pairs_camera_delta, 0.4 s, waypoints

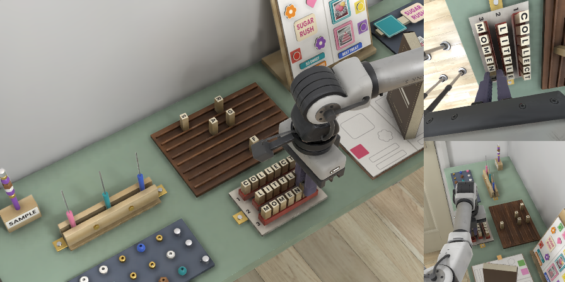R 156 72 1170, 3 61 79, -54 -65 52, 11. Camera 1769, -2 -61 -79

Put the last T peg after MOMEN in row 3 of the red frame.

position x=+1 y=+5 z=+6 rotation rx=-0.1 ry=-0.5 rz=+0.2 grip=+10
